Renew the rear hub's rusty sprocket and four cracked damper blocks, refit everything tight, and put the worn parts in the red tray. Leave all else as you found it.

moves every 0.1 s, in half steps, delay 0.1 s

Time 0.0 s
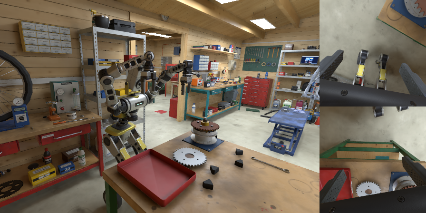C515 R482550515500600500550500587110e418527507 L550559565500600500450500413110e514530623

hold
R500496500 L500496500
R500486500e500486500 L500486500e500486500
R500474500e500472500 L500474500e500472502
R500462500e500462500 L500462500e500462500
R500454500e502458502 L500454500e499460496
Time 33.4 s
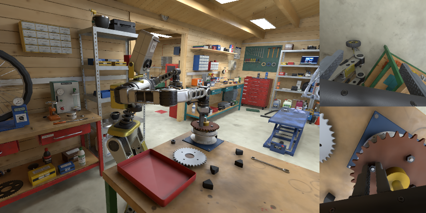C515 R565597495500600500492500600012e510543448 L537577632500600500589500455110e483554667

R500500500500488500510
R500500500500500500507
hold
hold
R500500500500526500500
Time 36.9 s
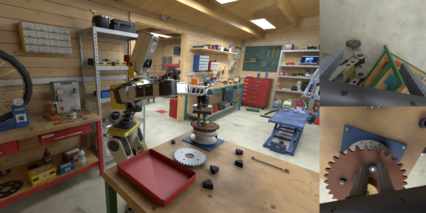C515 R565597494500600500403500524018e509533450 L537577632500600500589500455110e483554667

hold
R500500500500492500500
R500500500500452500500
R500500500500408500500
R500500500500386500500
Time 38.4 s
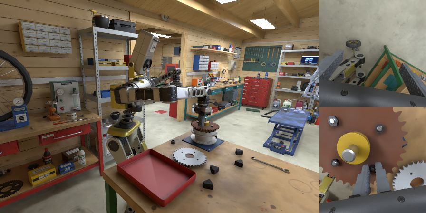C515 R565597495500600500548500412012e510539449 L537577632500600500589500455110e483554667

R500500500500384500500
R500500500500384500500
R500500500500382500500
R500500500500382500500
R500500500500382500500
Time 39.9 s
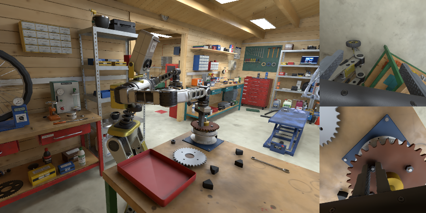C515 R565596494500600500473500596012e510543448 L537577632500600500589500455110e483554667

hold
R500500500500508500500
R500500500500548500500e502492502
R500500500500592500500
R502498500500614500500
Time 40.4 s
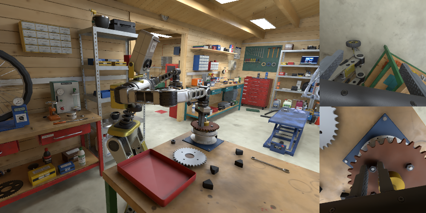C515 R565597494500600500487500599019e510543448 L537577632500600500589500455110e483554667

R500500500500618500500
R500500500500618500500
R500500500500618500500
R500500500500618500500e500488502
R500500500500616500500
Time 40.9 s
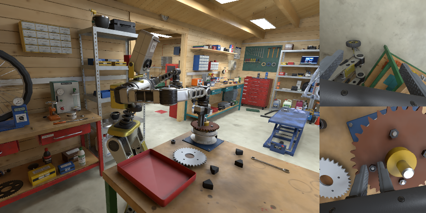C515 R565596494500600500581500559019e510542448 L537577632500600500589500455110e483553667

R500500500500616500500
R500500500502618500500
R500500500500618500500
R500500498500618500500
R500500500500618500500
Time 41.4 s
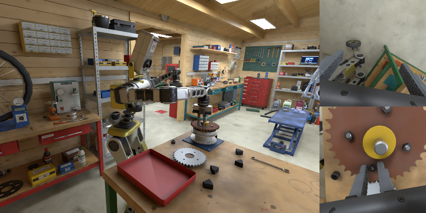C515 R565596494500600500590500456019e510540448 L537577632500600500589500455110e483554667

R500500500500618500500
R500500500500616500500
R500500500500616500500
R500500500500618500500e501486504
R500500500500618500500
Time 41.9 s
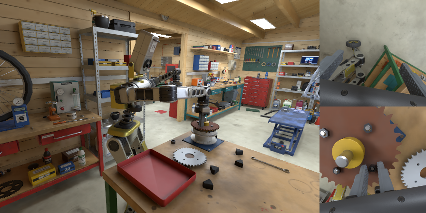C515 R565596494500600500502500400019e510538448 L537577632500600500589500455110e483554667

R500500500500618500500
R500500500500618500500
R500500500500618502500
R500500500500616502500
R500500500500616500500
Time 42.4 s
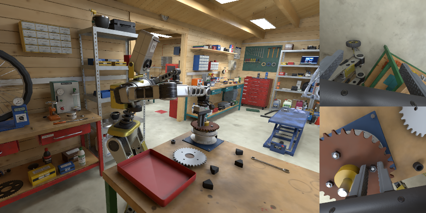C515 R565597494500600500412500452019e509536449 L537577632500600500589500455110e483554667

R500500500500610500500
R500500500500570500500
R500500502500526500481
hold
hold
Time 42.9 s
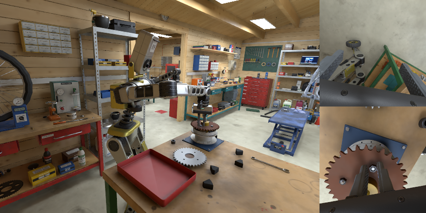C515 R565596494500600500403500525012e509534449 L537577632500600500589500455110e483554667

hold
R500500500500490500500
R500500500500450500500e500500500
R500500500500406500500
R500498500500386500500
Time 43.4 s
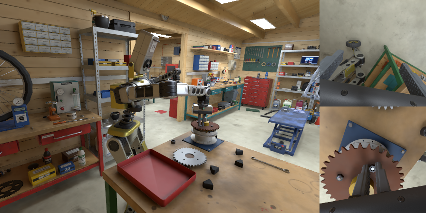C515 R565596494500600500400500500012e509534449 L537577632500600500589500455110e483554667

R500498500500382500500
R500498500500380500500
R500498500500380500500
R500498500500380500500
R500498500500380500500
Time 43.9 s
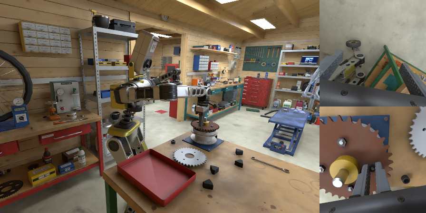C515 R565596494500600500455500411012e510537449 L537577632500600500589500455110e483554667

R500498500500380500500
R500498500502380500500e498502498
R500498500502380500500
R500498500500380500500
R500498500500380500500
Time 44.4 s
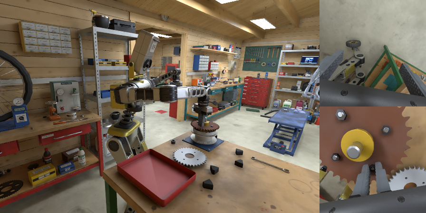C515 R565596495500600500561500420012e510539449 L537577632500600500589500455110e483554667

R500498500500382500500
R500498500500382500500
R500498500502380500500
R500498500502380500500
R500498500500380500500
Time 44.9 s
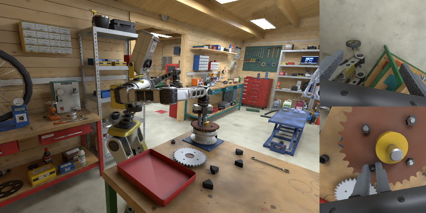C515 R565596495499600500598500519012e510541448 L537577632500600500589500455110e483554667

R500498500500380500500
R500498500500388500500e500500500
R500490500500430500500
R498482500500474500500
R498486500
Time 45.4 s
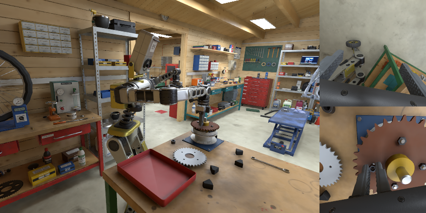C515 R565594495500600500549500587012e510541448 L537577632500600500589500455110e483553667

R500494500
hold
hold
R474494490500526500500
R441492479500556500500
R413498469500580500500
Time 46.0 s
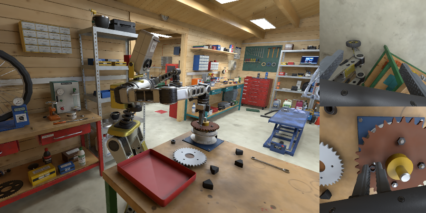C515 R563593494500600500555500583012e509540447 L537577632500600500589500455110e483553667

R397510465500598500500e440492429
R397538465500610502500e437504433
R403566466502614502500e438520439
R407584467502614502500
R410586470500612500500
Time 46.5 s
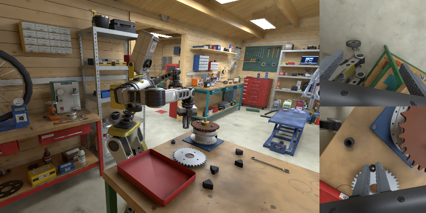C515 R538600485500600500600500508012e493541429 L537577632500600500589500455110e483554667

R433590479500598500500
R462592488500578500500
R483578494500546502500
R494554499
R500526500
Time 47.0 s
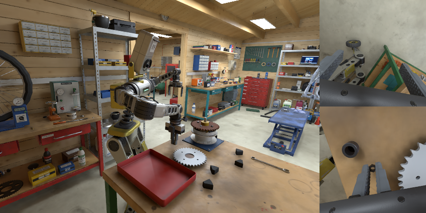C515 R523623480499600500577500436012e484552422 L537577632500600500589500455110e483554667

R500508500500500498500
hold
R500500500
R502500500500500500510
R502500500500500500509
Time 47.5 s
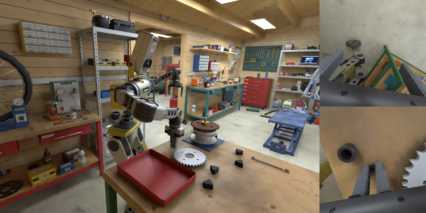C515 R523627480500600500576500435012e484554422 L537577632500600500589500455110e483554667

R500496500
R500474500500506500500
R502446500500518500500e498470498
R514424509500550500500e509462506
R530412523500584500500e527460518
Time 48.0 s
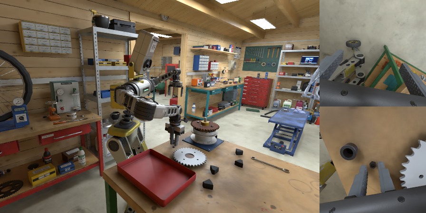C515 R523621480500600500572500431021e484551422 L537577632500600500589500455110e483554667

R545412537500600502497e543458530
R560416546500602502500
R566420551500604500500
R568426554500604500500
R575446558500604500500
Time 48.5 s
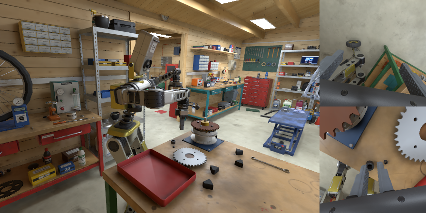C515 R536598490500600500493500400018e495540431 L537577632500600500589500455110e483554667

R584466566500604500500
R587480568500602500500
R586484566498598498500
R570492552498580498500
R551500538500558498500
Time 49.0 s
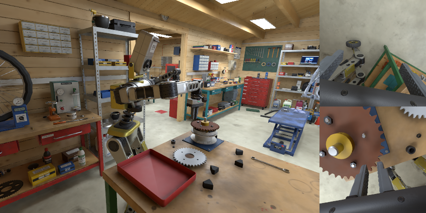C515 R558588507499600500415499448018e511534453 L537577632500600500589500455110e483554667

R526504520500532498500
R509504506
hold
hold
hold
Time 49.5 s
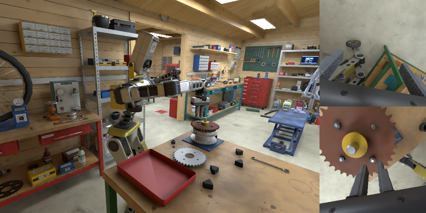C515 R565588512500600500404500473018e515534461 L537577632500600500589500455110e483554667

hold
R500522498
R500542498
R500546500
R500534500
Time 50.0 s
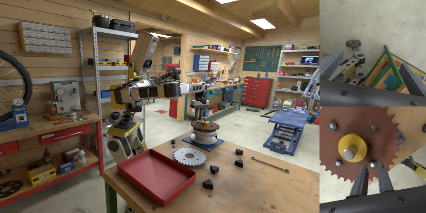C515 R565594512500600500404500473018e515536460 L537577632500600500589500455110e483554667

R500518500
R500506500500500500482
hold
hold
hold
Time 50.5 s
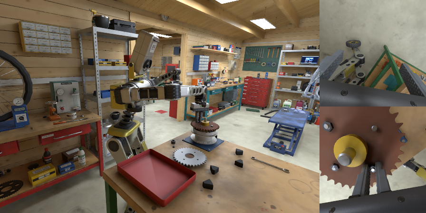C515 R565597512500600500404500473013e515538460 L537577632500600500589500455110e483554667

R500500500500492500500
R500500500500452500500
R500500500500408500500
R500500500500386500500
R500500500500382500500
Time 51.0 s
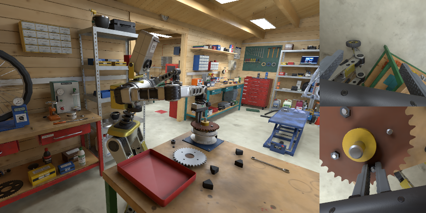C515 R565597512500600500426500433012e515539460 L537577632500600500589500455110e483554667

R500500500500382500500
R500500500500382500500
R500500500500382500500e500498500
R500500500500382500500
R500500500500382500500
